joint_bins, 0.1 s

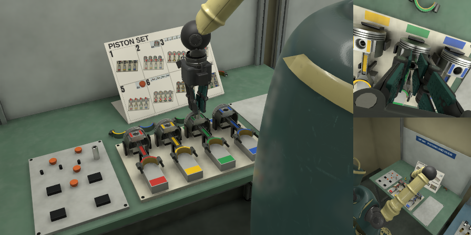R joints 132 23 25 113 -59 -41 64, 680 -173 112, 0 0 -100, -20 -98 0, 13. Torso joints 740. Base. Camera -108 410 675, 72 -46 -52, -56 -82 -5

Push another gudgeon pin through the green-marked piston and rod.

127 128 128 128 128 129 128 1 128 128 128 128
